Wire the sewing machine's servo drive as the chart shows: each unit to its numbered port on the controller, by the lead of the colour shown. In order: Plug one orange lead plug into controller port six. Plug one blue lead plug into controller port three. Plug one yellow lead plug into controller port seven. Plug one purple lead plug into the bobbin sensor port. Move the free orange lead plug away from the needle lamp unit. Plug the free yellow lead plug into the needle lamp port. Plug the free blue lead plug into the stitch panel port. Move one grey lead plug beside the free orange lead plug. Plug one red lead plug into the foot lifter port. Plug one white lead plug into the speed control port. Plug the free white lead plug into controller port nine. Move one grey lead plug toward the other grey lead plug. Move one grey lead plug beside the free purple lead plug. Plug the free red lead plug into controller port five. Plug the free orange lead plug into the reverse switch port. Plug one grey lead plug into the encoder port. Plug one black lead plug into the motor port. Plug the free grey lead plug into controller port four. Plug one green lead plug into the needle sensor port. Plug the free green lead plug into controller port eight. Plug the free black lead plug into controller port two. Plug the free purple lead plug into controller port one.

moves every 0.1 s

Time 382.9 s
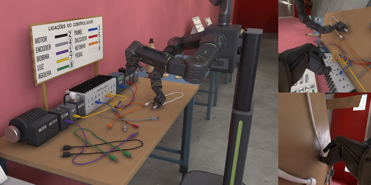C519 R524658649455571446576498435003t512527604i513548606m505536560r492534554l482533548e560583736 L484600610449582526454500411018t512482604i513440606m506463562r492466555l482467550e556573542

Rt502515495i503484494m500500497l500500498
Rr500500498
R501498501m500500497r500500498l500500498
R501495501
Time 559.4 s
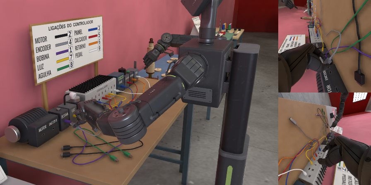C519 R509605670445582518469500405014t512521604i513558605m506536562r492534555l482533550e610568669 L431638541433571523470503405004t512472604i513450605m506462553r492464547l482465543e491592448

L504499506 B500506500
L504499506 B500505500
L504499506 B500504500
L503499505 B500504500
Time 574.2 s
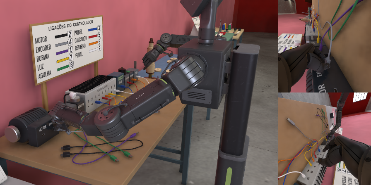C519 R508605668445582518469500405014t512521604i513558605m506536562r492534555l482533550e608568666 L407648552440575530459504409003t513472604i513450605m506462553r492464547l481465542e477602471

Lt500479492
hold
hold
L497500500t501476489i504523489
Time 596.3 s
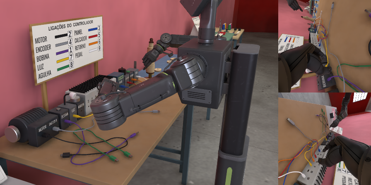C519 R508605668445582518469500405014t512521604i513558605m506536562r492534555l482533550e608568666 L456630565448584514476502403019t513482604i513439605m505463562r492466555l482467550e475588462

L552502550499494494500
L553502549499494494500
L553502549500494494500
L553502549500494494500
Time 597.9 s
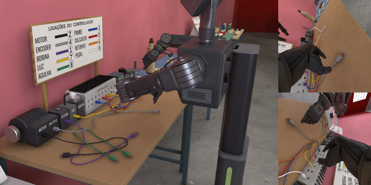C519 R508605668445582518469500405014t512521604i513558605m506536562r492534555l482533550e608568666 L521640628469595501503502400019t513482604i513439605m505463562r492466555l482467550e489599545

L514516512
L508510506
hold
hold
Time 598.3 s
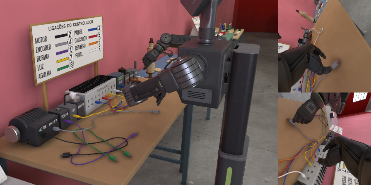C519 R508605668445582518469500405014t512521604i513558605m506536562r492534555l482533550e608568666 L526645633470596501504503400019t513482604i513439605m505463562r492466555l482467550e495603547

L501500499
L501500499e504506499
hold
hold
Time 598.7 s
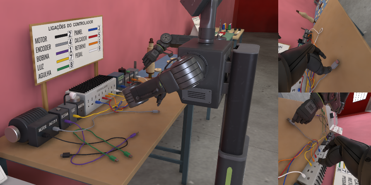C519 R508605668445582518469500405014t512521604i513558605m506536562r492534555l482533550e608568666 L526645633471596502504503400019t513482604i513439605m505463562r492466555l482467550e495604547

hold
hold
hold
L498506499
L496513499e506511496
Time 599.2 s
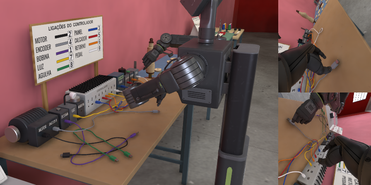C519 R508605668445582518469500405014t512521604i513558605m506536562r492534555l482533550e608568666 L526646633471596502504503400019t513482604i513439605m505463562r492466555l482467550e495605547

L494521499500499500500e509518492
L494524499e511520492
L494523499e511519492
L495521499e512518492
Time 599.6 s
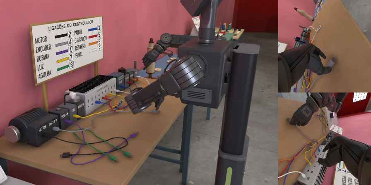C519 R508605668445582518469500405014t512521604i513558605m506536562r492534555l482533550e608568666 L524653633471596501505503400019t513482604i513439605m505463562r492466555l482467550e498611544

L496514499e510514494
L498508498e506508497
hold
hold
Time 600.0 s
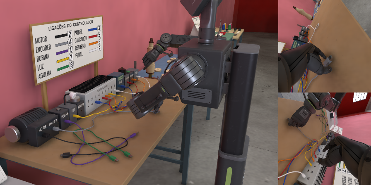C519 R508605668445582518469500405014t512521604i513558605m506536562r492534555l482533550e608568666 L523657633471596501505503400019t513482604i513439605m505463562r492466555l482467550e501614542

hold
Lt500497500i500502500
Lt500495500i500504500
Li500504500
Lt500496500i500504500
Lt500496500i500504500
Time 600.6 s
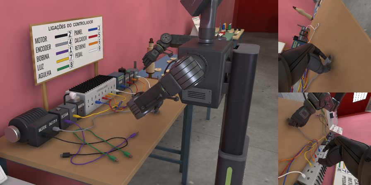C519 R508605668445582518469500405014t512521604i513558605m506536562r492534555l482533550e608568666 L523657633471596501505503400012t513478604i513443605m505463562r492466555l482467550e500614542

Lt500496500i500504500
Lt500496500i500505500
Lt500496500i500505500
Lt500496500i501505500
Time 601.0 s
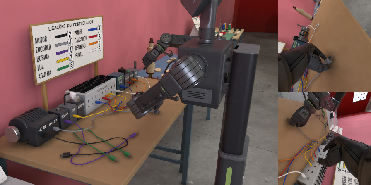C519 R508605668445582518469500405014t512521604i513558605m506536562r492534555l482533550e608568666 L523657633471596501505503400006t513474604i513447605m505463562r492466555l482467550e500614542

Lt500499500i500501500
L500500499t500494498i501506498r500500499
Lt501489496i502511496m500500497r500500498l500500498
Lt501485494i502515494r500500497l501500498
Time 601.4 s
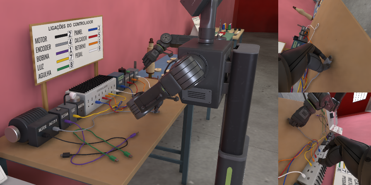C519 R508605668445582518469500405014t512521604i513558605m506536562r492534555l482533550e608568666 L522657633471596501505503400003t513472604i513449605m505463561r492466554l482467549e501614542

Li502514495
Lm500500497r500500498l501500498
Lr500500498
Lt502486496m500500497r500500498l500500498
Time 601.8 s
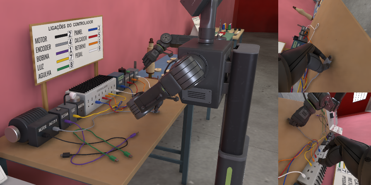C519 R508605668445582518469500405014t512521604i513558605m506536562r492534555l482533550e608568666 L522657633471596501505503400003t512472604i513449605m505463558r492466552l483467547e501614542

hold
Lm500500498r500500498l500500498
hold
Lt502486495m500500498r500500498l500499498
L500496497500501500500t502482493i503518493m500500498r500499498
L499491494500503500500t503481492i504519492m500500498
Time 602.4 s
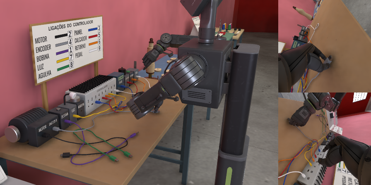C519 R508605668445582518469500405014t512521604i513558605m506536562r492534555l482533550e608568666 L522657633471596501504503400003t513471604i513449605m506463554r492466549l482466544e500614542

L496486489500508500500t503480492i504520491m500499498l500499499
L493484484500513500500r499499499
L490487479500518500500t505482493i497521490
L489492475500521500500t507481493i502520492
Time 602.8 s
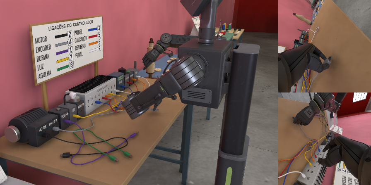C519 R508605668445582518469500405014t512521604i513558605m506536562r492534555l482533550e608568666 L521653629471596505492503400003t512471604i513449605m506462552r491465547l482466543e494613538

L487495473500523500500
L487497472500524500500
L487497471500525500500
L487497471499525500500
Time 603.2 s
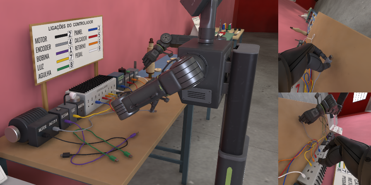C519 R508605668445582518469500405014t512521604i513558605m506536562r492534555l482533550e608568666 L516651621473595513466503406003t514471604i516449606m506462552r491465547l482465543e484609528

L487497471499525499500
L487497471499524499500
L486498472500524499500e475472477
L486498472500524499500
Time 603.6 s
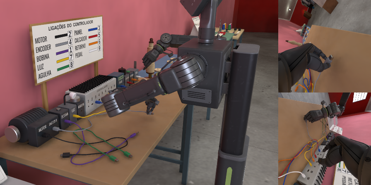C519 R508605668445582518469500405014t512521604i513558605m506536562r492534555l482533550e609568666 L512651612477596519441502419003t515471604i516449606m506462552r491465547l482465543e475602519

L484498473500524499500
L482499475499524500500
L479500477499524500500
L478501478500524500500
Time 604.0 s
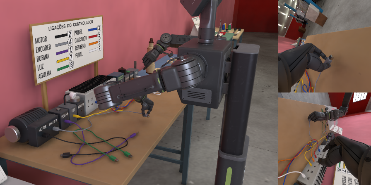C519 R508605668445582518469500405014t512521604i513558605m506536562r492534555l482533550e609568666 L507650604483596524421502438003t515471604i516449606m506462552r491465547l482465543e469593512

L477501479500525499500
L477501479500525499500
L477501479500525499500
L478501479500525500500
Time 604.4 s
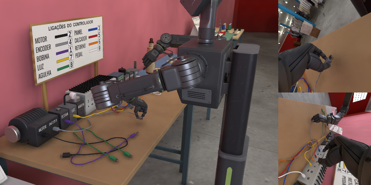C519 R508605668445582518469500405014t512521604i513558605m506536562r492534555l482533550e609568666 L500651597491596528407502462003t515471604i516449606m506462552r491465547l482465543e468592508

L478501479500524500500
L478501479500524500500
L478502479500524500500e499497502
L478502479500525500500e499497505
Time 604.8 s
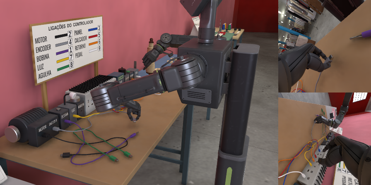C519 R508605668445582518469500405014t512521604i513558605m506536562r492534555l482533550e609568666 L493651591498595530401502486003t515471604i516449606m506462552r491465547l482465543e468593506

L478502479499525500500e499494507
L478502479499524500500i501521490r500499499l500499500e498491510
L479505480499523500500e498488512
L480510482499522500500e499489515
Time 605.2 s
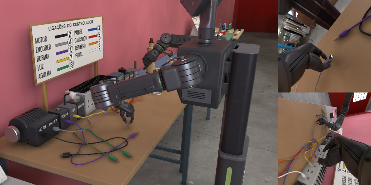C519 R508605668445582518469500405014t512521604i513558605m506536562r492534555l482533550e609568666 L485652584508595529401503517003t515471604i516450605m506462552r491464547l482465543e467590508

L484513485500518500500e500492514
L489512490500512500500e500493513
L494509494
hold
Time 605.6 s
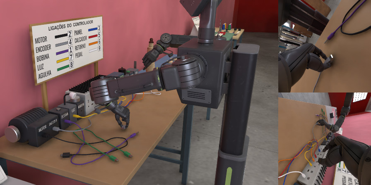C519 R508605668445582518469500405014t512521604i513558605m506536562r492534555l482533550e609568666 L481656580513595527406503533003t515471604i516450605m506462552r491464547l482465543e467588511

L500502498499501501500
hold
Lt504480492i501520491
hold
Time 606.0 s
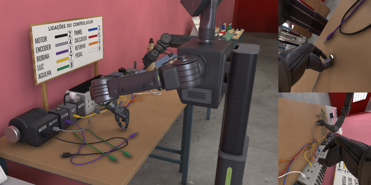C519 R508605668445582518469500405014t512521604i513558605m506536562r492534555l482533550e609568666 L481657580512596526406503534003t515472604i515450605m506462552r491464547l482465543e467587512

Lt503484494i501515494
Lt501495498i502506498
Lt500501500i502500500
Lt500501500i501499500
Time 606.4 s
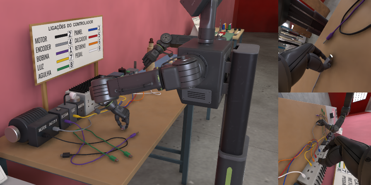C519 R508605668445582518469500405014t512521604i513558605m506536562r492534555l482533550e609568666 L481657580512596526406503534005t515473604i514449605m506462552r491464547l482465543e467587512

Lt500502500i501499500
Lt500503500i501498500
Lt500507500i501495500m500501502r500501501l500501501
Lt499509500i500493500m500501505r500502503l500500502
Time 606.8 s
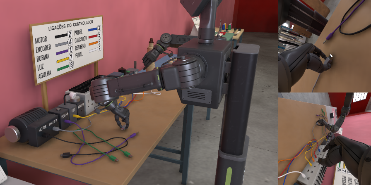C519 R508605668445582518469500405014t512521604i513558605m506536562r492534555l482533550e609568666 L481657580512596526406503534008t515475604i515446605m506462553r491464547l482465543e467587512

Lt498509500i498496500m500502506r500501505l500501503
Lt498507500m500501506l501502505
L500499498i498500500m500500505r500500502
L500494498r500499503l500500502
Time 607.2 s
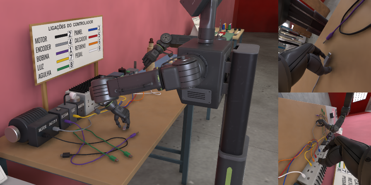C519 R508605668445582518469500405014t512521604i513558605m506536562r492534555l482533550e609568666 L481657580512596526406503534018t512483604i513442606m506464560r491466552l482467548e467587512

L500487497501499500500t499499501m500500502l500500501e496488497
L501479496502496500500t500497501r500500502l500500501e493480492
L502474495503492499500e492478484
L504473495504486499500t501497500r500501501
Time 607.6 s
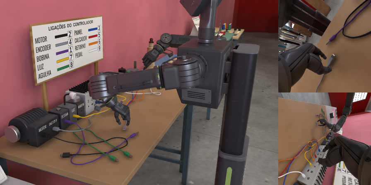C519 R508605668445582518469500405014t512521604i513558605m506536562r492534555l482533550e609568666 L481652579511595528405502530017t512482605i513441606m506464562r491465554l482467549e465582509

L505475495506482498500l501500501
L507476496507479498500
L507476496507477498500r500500501
L508476496508476499500
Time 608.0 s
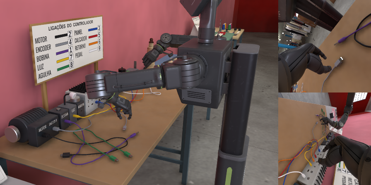C519 R508605668445582518469500405014t512521604i513558605m506536562r492534555l482533550e609568666 L483644578505593536400502508015t513480605i513441606m506464562r492466555l482467550e463578498

L508477496508476499500
L508477496508477500500
L508478496508478500500
L507481497506481501500
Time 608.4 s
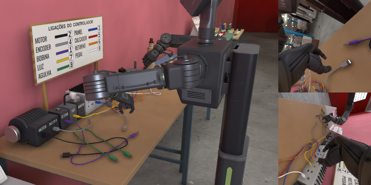C519 R508605668445582518469500405014t512521604i513558605m506536562r492534555l482533550e609568666 L485636578494590544402502481015t513480605i513441606m506464562r492466555l482467550e464575486

L505486498505486500500
L504491498503491500500
hold
hold
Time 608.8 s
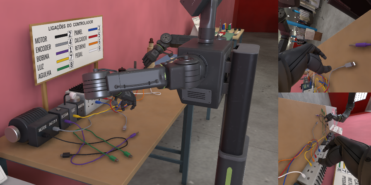C519 R508605668445582518469500405014t512521604i513558605m506536562r492534555l482533550e609568666 L486632578487588546405503469015t513480605i513441606m506464562r492466555l482467550e464573482

L501499499
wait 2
B500498500
B500493500
B500486500
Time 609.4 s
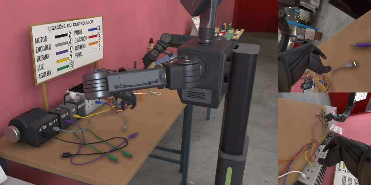C519 R508604668445582518469500405014t512521604i513558605m506536562r492534555l482533550e609568667 L486632578487587547405503468015t513480605i513441606m506464562r492466555l482467550e465573483

B500479500
B500471500
B500464501
B500458501
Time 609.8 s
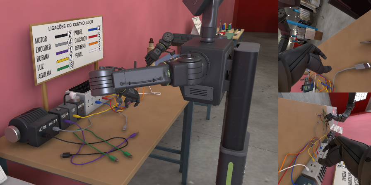C519 R513604679445582518469500405014t512521604i513558605m506536562r492534555l482533550e613568677 L491632589487587547405503468015t513480605i513441606m506464562r492466555l482467550e469573493

B500453501
B500447500
B500443501
B500439501
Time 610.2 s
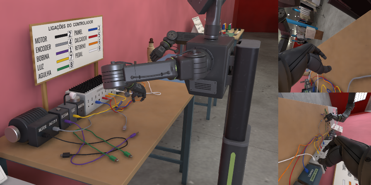C519 R521604699445582518470500405014t512521604i513558605m506536562r492534555l482533550e622568698 L499632609487588547405503468015t513480605i513441606m506464562r492466555l482467550e478573513

B500437501
B500435500
B500434501
B500433501
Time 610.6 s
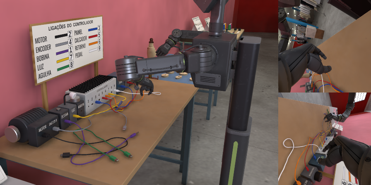C519 R531605725445582517470500405014t512521604i513558605m506536562r492534555l482533550e632568723 L510632635487588546405503468015t513480605i513441606m506464562r492466555l482467550e489573538

B500434501
B500436501
B500438501
B500441500
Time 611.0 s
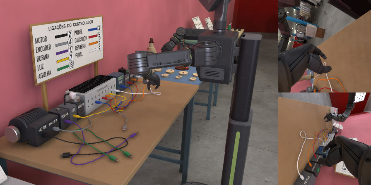C519 R542605750445582517470500405014t512521604i513558605m506536562r492534555l482533550e642568749 L520632660487588546405503468015t513480605i513441606m506464562r492466555l482467550e499573563

B500446500
B500451501
B500456501
B500462500
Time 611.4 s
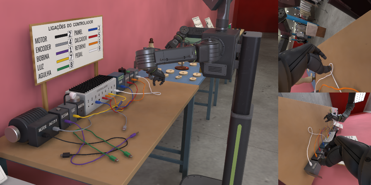C519 R549605770445582517470500405014t512521604i513558605m506536562r492534555l482533550e650568769 L528632680487588546406503467015t513480605i513441606m506464562r492466555l482467550e508573583

B500468500
B500475501
B500483501
B500491500
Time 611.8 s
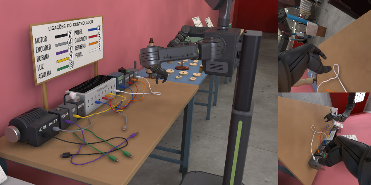C519 R554605780445582517470500404014t512521604i513558605m506536562r492534555l482533550e654568779 L532632690487588546406503467015t513480605i513441606m506464562r492466555l482467550e512573593

hold
hold
hold
hold
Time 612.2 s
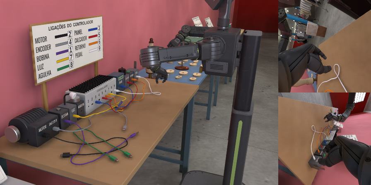C519 R554604780445582517470500404014t512521604i513558605m506536562r492534555l482533550e654568780 L532632690487588547406503467015t513480605i513441606m506464562r492466555l482467550e512573594

hold
L497499492500496500500t500502500i500498500
L493499483500492500500
L486500470499486500500
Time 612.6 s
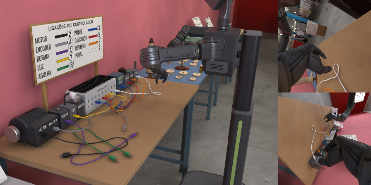C519 R554605781445582517470500405014t512521604i513558605m506536562r492534555l482533550e654568780 L532632689485588546407503464017t513481605i513440606m506464562r492466555l482467550e513572591

L481500461499482499500
L478500455498479499500e517488452
L477500452498477499500
L477500452498477499500
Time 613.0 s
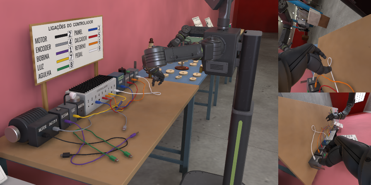C519 R554605780445582517470500404014t512521604i513558605m506536562r492534555l482533550e654568780 L524632675476588540417503444018t513482605i513439606m506464562r492466555l482467550e518569577

L477500452499476499500
L476500452499476499500
L476500452498476499500
L476500452498477498500
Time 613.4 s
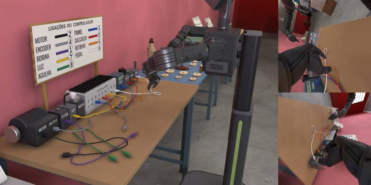C519 R554605780445582517470500404014t512521604i513558605m506536562r492534555l482533550e654568780 L516632659468589531435503424018t513482605i513439606m506464562r492466555l482467550e528568561

L476500452498477498500
L475500452499477498500
L475500452499476499500
L475500452499476499500
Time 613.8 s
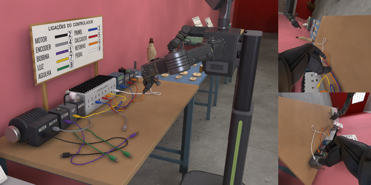C519 R554605780445582517470500404014t512521604i513558605m506536562r492534555l482533550e654568780 L508633643463591521458503409018t513482605i513439606m506464562r492466556l482467550e540568550

L476500452499476499500
L475500452499476498500
L475500452499476498500
L475500452499477498500
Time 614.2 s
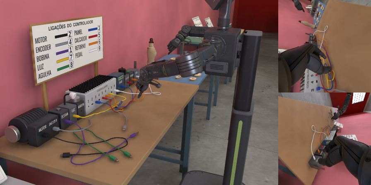C519 R554605780445582517470500404014t512521604i513558605m506536562r492534555l482533550e654568780 L499633627461591509484503401018t513482605i513439606m506464562r492466556l482467550e550568543

L475500453499477498500
L475499453499477499500
L476499455500476499500e519502493
L481500462500476498500e516502494
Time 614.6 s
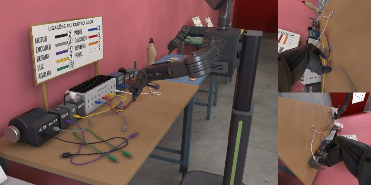C519 R554605780445582517470500404014t512521604i513558605m506536562r492534555l482533550e654568780 L492633613462592500507503400018t513482605i513439606m506464562r492466556l482467550e558568539

L487500471500476498500e512502496
L492500480500476498500e509502497
L495501486501476498500
L497501490501477498500
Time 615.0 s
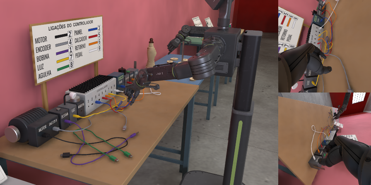C519 R554605780445582517470500405014t512521604i513558605m506536562r492534555l482533550e654568780 L487633603466593489537503407018t513482605i513439606m506464562r492466556l482467550e561569538

L498501491501477497500
L498500492501476498500
L498500491502476498500
L498500491502476498500
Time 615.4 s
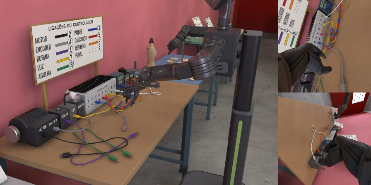C519 R554605780445582517470500405014t512521604i513558605m506536562r492534555l482533550e654568780 L487634600473595482561502420018t513482605i513439606m506464562r492466556l482467550e561569538

L498500491502476498500
L498500491502476498500
L498500491502476499500
L498501490503477499500
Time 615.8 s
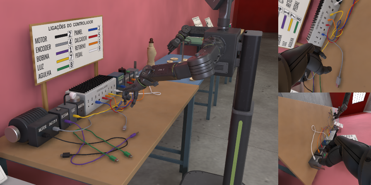C519 R554605780445582517470500405014t512521604i513558605m506536562r492534555l482533550e654568780 L486634597481596478580502440018t513482605i513439606m506464562r492466556l482467550e560569538

L497503489503477499500
L497509485503477499500
L496516481502476499500
L495522477502476499500
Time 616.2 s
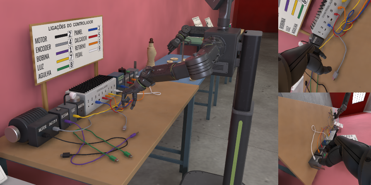C519 R554605780445582517470500405014t512521604i513558605m506536562r492534555l482533550e654568780 L485637592488597477593503463018t513482605i513439606m506464562r492466556l482467550e558569539

L495525475502477499500
L496521478502482500500
L498516483502487500500
L499510490501492500500
